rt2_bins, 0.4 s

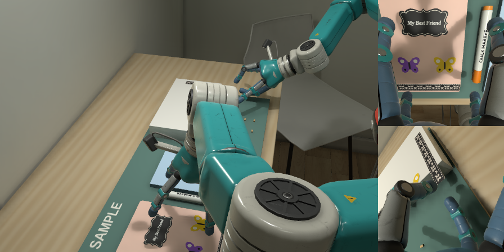R 486 -294 57, 85 7 -52, -52 -4 -85, 18, tips 0 -16 123, 96 0 109, 0 15 123, -96 0 109. L 470 215 85, 17 2 -98, 75 -65 12, 126, tips 0 73 123, 73 0 123, 0 -73 123, -73 0 123. Camera 294 728 625, 27 -78 -57, -95 -32 0

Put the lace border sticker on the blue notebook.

0 134 130 121 128 126 129 218 128 128 128 128 128 128 128 128 128 128 128 128 125 131 127 128 128 129 0 128 128 128 128 128 128 128 128 128 128 128 128
